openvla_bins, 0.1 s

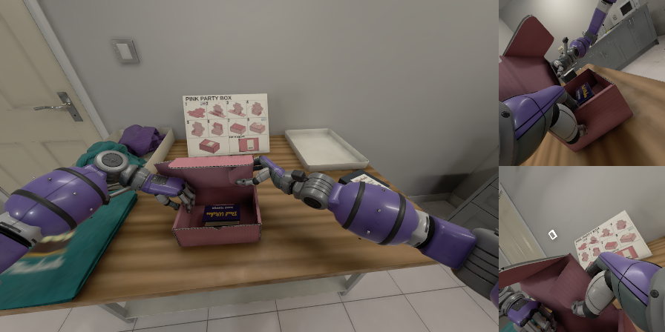R -30 25 502, -94 27 20, -7 -75 65, 20, tips 15 22 123, 21 54 124, 4 59 124, -12 55 121. L -202 134 518, 28 76 58, -96 26 12, 3, tips 14 -40 123, 21 -58 126, 4 -58 127, -13 -59 122. Base. Camera 463, 0 -81 -59

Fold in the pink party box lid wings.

128 128 128 128 128 128 0 128 131 127 128 125 126 128 126 127 128 127 127 128 128 128 128 128 128 0 128 128 128 128 128 128 128 128 128 128 128 128 128 128 128
